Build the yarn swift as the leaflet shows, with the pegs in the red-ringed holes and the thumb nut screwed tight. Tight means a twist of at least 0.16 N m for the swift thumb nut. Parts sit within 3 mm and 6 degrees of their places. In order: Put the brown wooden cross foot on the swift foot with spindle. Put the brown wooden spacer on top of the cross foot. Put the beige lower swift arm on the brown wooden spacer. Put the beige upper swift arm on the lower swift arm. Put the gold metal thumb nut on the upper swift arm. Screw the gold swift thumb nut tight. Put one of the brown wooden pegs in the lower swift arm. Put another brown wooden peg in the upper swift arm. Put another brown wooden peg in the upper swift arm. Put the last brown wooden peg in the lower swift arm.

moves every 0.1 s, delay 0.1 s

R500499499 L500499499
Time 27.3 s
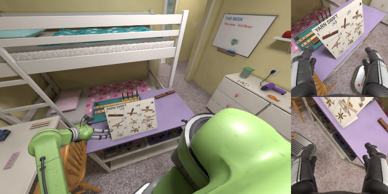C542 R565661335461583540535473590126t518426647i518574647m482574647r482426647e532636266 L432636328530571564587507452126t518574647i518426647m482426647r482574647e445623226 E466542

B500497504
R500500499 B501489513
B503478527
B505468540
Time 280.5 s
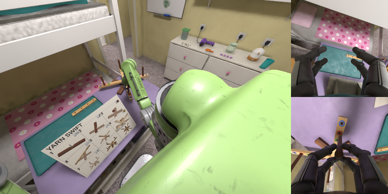C552 R464648391479593531419501442010t518487647i518513647m482505646r482493646e508621307 L337571305456582537546485587065t518540646i518459646m482459647r482541646e411567242 E450552

R499500500503500504500
R499499500
hold
hold
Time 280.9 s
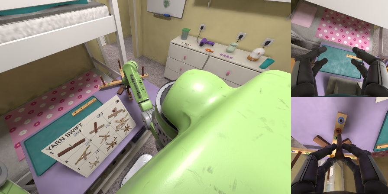C552 R463648392475591534418500442010t518487647i518513647m482505646r482493646e509622306 L337571305456582537546485587065t518540646i518459646m482459647r482541646e411567242 E450552

hold
Rt500497500i500503500
hold
hold
hold
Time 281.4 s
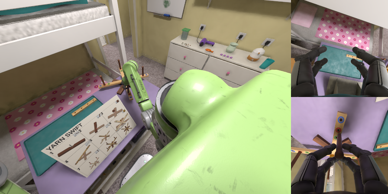C552 R463648392475591534418500442014t518484647i518515647m482505646r482493646e509622306 L337571305456582537546485587065t518540646i518459646m482459647r482541646e411567242 E450552

hold
hold
hold
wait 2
Rt500506500i500495499
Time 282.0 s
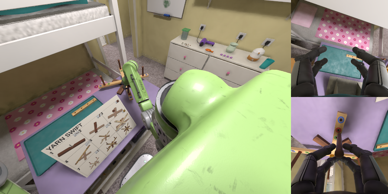C552 R463648392475591534418500442016t518484647i518516647m482505646r482493646e509622306 L337571305456582537546485587065t518540646i518459646m482459647r482541646e411567242 E450552

hold
Rt500506499
Rt500508497i500494498
Rt500509497
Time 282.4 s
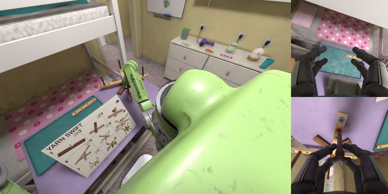C552 R463648392475591534418500442013t518487647i518516647m482505646r482493646e509622306 L337571305456582537546485587065t518540646i518459646m482459647r482541646e411567242 E450552

Rt500509496
Rt500509496
Rt500510496
Rt500509497
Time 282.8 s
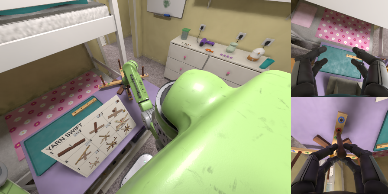C552 R463648392475591534418500442011t518491646i518518648m482505646r482493646e509622306 L337571305456582537546485587065t518540646i518459646m482459647r482541646e411567242 E450552

hold
hold
hold
R501498499
R501496499
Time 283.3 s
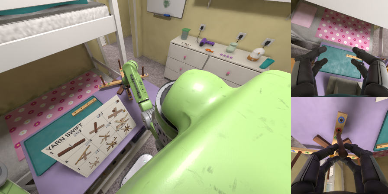C552 R463648392475591534418500442010t518492646i518519648m482505646r482493646e509622306 L337571305456582537546485587065t518540646i518459646m482459647r482541646e411567242 E450552

R501496500498500500500
R501496501496500500500
R501497501494499499500
R501499501494499499500
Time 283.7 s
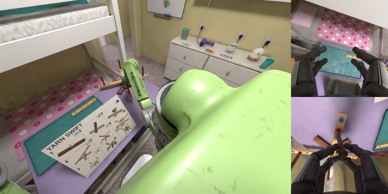C552 R463647392476592529419497442010t518492646i518519648m482505646r482493646e508620309 L337571305456582537546485587065t518540646i518459646m482459647r482541646e411567243 E450552

R501499501494500499500
R502499501494500500500
R502498501494500500500
R502498501494500499500
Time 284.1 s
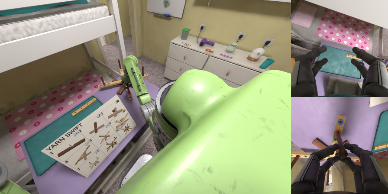C552 R464647393476595521419492442010t518492646i518519648m482505646r482493646e507616314 L337571305456582537546485587065t518540646i518459646m482459647r482541646e411567242 E450552

R501498501495500499500
R501498501495500500500
hold
hold
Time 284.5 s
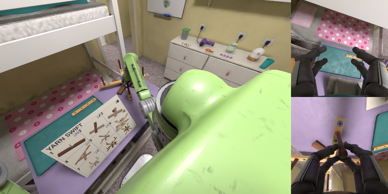C552 R464647393477596514419489443010t518492646i518519648m482505646r482493646e506612317 L337571305456582537546485587065t518540646i518459646m482459647r482541646e411567242 E450552

hold
hold
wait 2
R500500500499500499500
R499501501498500499500
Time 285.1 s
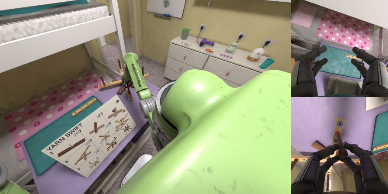C552 R464647394477596514419489443010t518492646i518519648m482505646r482493646e506612317 L337571305456582537546485587065t518540646i518459646m482459647r482541646e411567242 E450552

R499502501498500499500
R500503501498500500500
R500503500499500500500
R500503499
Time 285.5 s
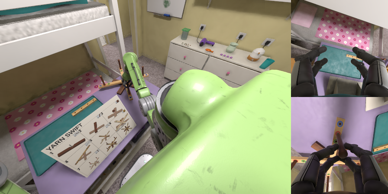C552 R464648394478597511419488443010t518492646i518519648m482505646r482493646e505611319 L337571305456582537546485587065t518540646i518459646m482459647r482541646e411567242 E450552

R500503499499500499500
R500502499
R500501499
R500500499
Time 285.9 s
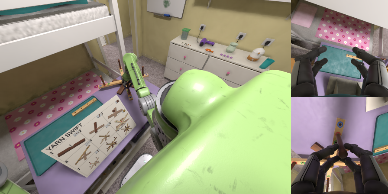C552 R464649395479597510419488443010t518492646i518519648m482505646r482493646e505611320 L337571305456582537546485587065t518540646i518459646m482459647r482541646e411567242 E450552

hold
hold
R501501499
R500503500
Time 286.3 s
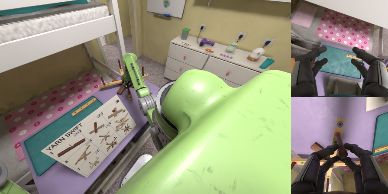C552 R463650395479597510419488443010t518492646i518519648m482505646r482493646e505612320 L337571305456582537546485587065t518540646i518459646m482459647r482541646e411567242 E450552

R500504500499500500500
R500503499
R501502499
hold
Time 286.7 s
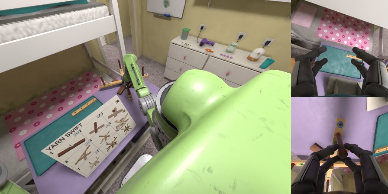C552 R463652395479597509419488443010t518492646i518519648m482505646r482493646e505612320 L337571305456582537546485587065t518540646i518459646m482459647r482541646e411567242 E450552

hold
hold
R503499500500498500500
R505499501500496500500
R509499502500495500500
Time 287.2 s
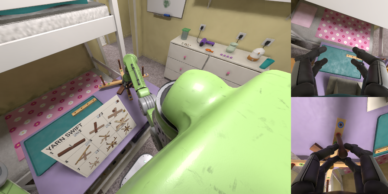C552 R464652395479597509420488442010t518492646i518519648m482505646r482493646e505612321 L337571305456582537546485587065t518540646i518459646m482459647r482541646e411567242 E450552

R511499503500493500500
R510499503500494500500
R507499503501496500500
hold
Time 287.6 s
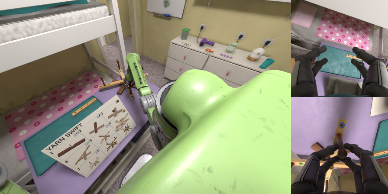C552 R468652397478597507425488435010t518492646i518519648m482505646r482493646e507612322 L337571305456582537546485587065t518540646i518459646m482459647r482541646e411567242 E450552

R501499499500499500500
hold
hold
hold
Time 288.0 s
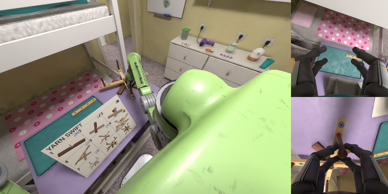C552 R468652397478597507426488434010t518492646i518519648m482505646r482493646e507611323 L337571305456582537546485587065t518540646i518459646m482459647r482541646e411567242 E450552

R501499499500499500500
R502499500
hold
hold
hold
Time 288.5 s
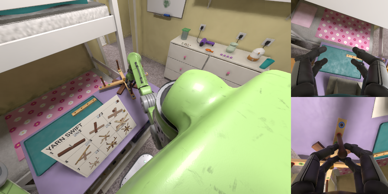C552 R469652397478597506426488433010t518492646i518519648m482505646r482493646e507611323 L337571305456582537546485587065t518540646i518459646m482459647r482541646e411567242 E450552

hold
R500499498
R499499497501501500500
R498499497
R498499498500501500500
R499499498
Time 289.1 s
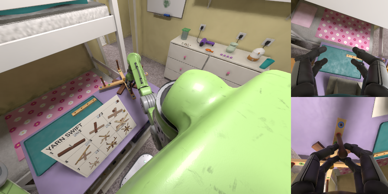C552 R468652397478597507426488434010t518492646i518519648m482505646r482493646e507612322 L337571305456582537546485587065t518540646i518459646m482459647r482541646e411567242 E450552

R499499498500501500500
hold
hold
R501499499
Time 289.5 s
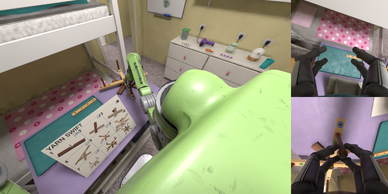C552 R468652397478597507425488435010t518492646i518519648m482505646r482493646e507612322 L337571305456582537546485587065t518540646i518459646m482459647r482541646e411567242 E450552

hold
hold
R502499499500499500500
R503499500500498500500
R503499501500498500500
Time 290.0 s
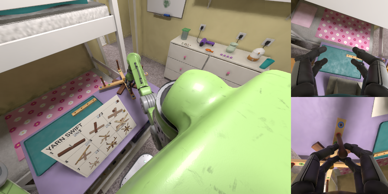C552 R469652397478597507426488434010t518492646i518519648m482505646r482493646e507611322 L337571305456582537546485587065t518540646i518459646m482459647r482541646e411567242 E450552

R503499500500498500500
hold
hold
R500499499
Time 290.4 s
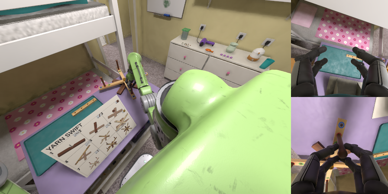C552 R469652397478597506427488433010t518492646i518519648m482505646r482493646e507611323 L337571305456582537546485587065t518540646i518459646m482459647r482541646e411567242 E450552

R498499498500502500500
R497499497
R497499497500502500500
hold
R499499498
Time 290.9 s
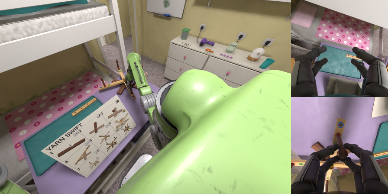C552 R468652397478597507425488435010t518492646i518519648m482505646r482493646e507611322 L337571305456582537546485587065t518540646i518459646m482459647r482541646e411567242 E450552

hold
hold
hold
Rt500502499i500495498m500496498r500504498
Rt500501500i500499500m500499500r500501500
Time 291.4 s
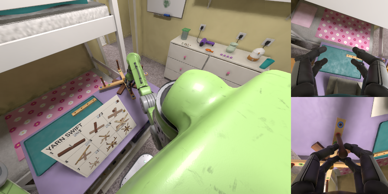C552 R468652397478597507425488435011t518492646i518519648m482505646r482493646e507611322 L337571305456582537546485587065t518540646i518459646m482459647r482541646e411567242 E450552

Rt500499500i500501500m500502500r500498500
Rt500498500i500502500m500502500r500498500
Rt500498500i500502500m500502500r500498500
Rt500497500i500503500m500503500r500497500
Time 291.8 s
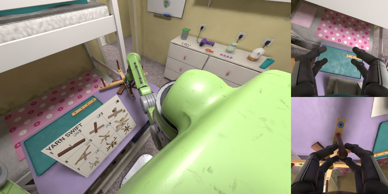C552 R468652397478597507425488435015t518490647i518521648m482507646r482491646e507611322 L337571305456582537546485587065t518540646i518459646m482459647r482541646e411567242 E450552

Rt500491500i500506499m500511500r500491500
Rt500486500i500510499m500517500r500486500
Rt500483500i500513499m500520501r500482501
Ri500509499m500515500
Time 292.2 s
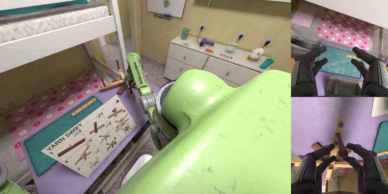C552 R468652397478597507425488435039t518475647i518531647m482523647r482477647e507611322 L337571305456582537546485587065t518540646i518459646m482459647r482541646e411567242 E450552

Ri500503499r500492500
Rt500498500i500499500
Ri500497500m500501500
Ri500497500r500499500
hold
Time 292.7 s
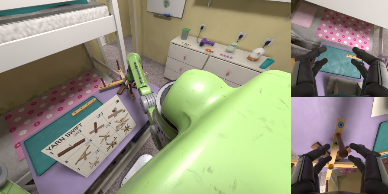C552 R468652397478597507425488435047t518469647i518533647m482531646r482470647e507611322 L337571305456582537546485587065t518540646i518459646m482459647r482541646e411567242 E450552

hold
R502492498
R503484498
R503478498
R503475498
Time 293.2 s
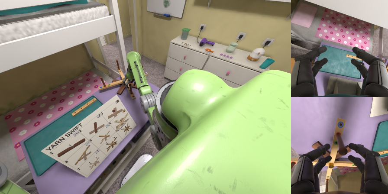C552 R469648397478597507425488435046t518469647i518531647m482531646r482469647e507609322 L337571305456582537546485587065t518540646i518459646m482459647r482541646e411567242 E450552

R504472497
R504469498
R503461498
R502453498501500500500
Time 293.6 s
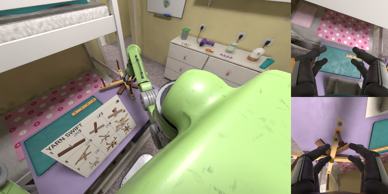C552 R470636396478597507425488435046t518469647i518531647m482531646r482469647e507600324 L337571305456582537546485587065t518540646i518459646m482459647r482541646e411567242 E450552

R501450499
R499454499
R499464499499500500500
R499476499
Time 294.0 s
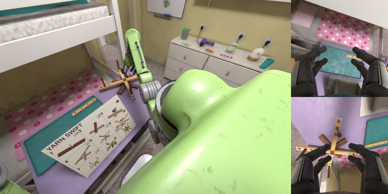C552 R470616396478597508425488435046t518469647i518531647m482531646r482469647e506587325 L337571305456582537546485587065t518540646i518459646m482459647r482541646e411567242 E450552

R500488499
hold
hold
hold
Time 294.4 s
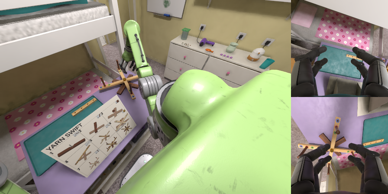C552 R470612396478597507425488435046t518469647i518531647m482531646r482469647e506584326 L337571305456582537546485587065t518540646i518459646m482459647r482541646e411567242 E450552

hold
hold
hold
hold
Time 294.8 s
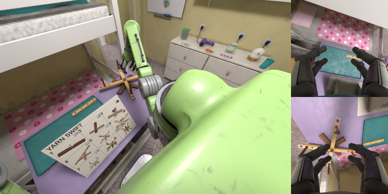C552 R470612396478597507425488435046t518469647i518531647m482531646r482469647e506584326 L337571305456582537546485587065t518540646i518459646m482459647r482541646e411567242 E450552

hold
hold
hold
hold
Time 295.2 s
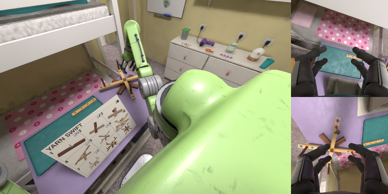C552 R470612396478597507425488435046t518469647i518531647m482531646r482469647e506584326 L337571305456582537546485587065t518540646i518459646m482459647r482541646e411567242 E450552

done
